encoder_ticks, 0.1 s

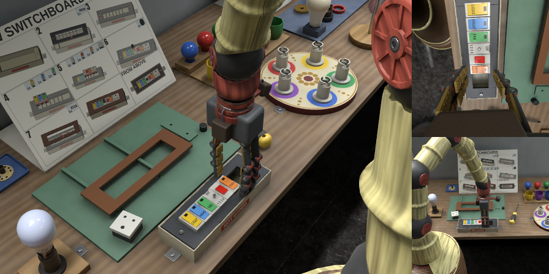R joints 31 13 44 100 0 23 -126, 432 -239 843, 0 0 -100, 100 9 0, 58. Torso joints 248. Camera 27 243 1533, 51 -52 -68, -72 -69 -1
2399,2194,2549,3180,2046,2313,614,58,248

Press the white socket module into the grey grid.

2398,2195,2549,3180,2044,2314,616,57,248
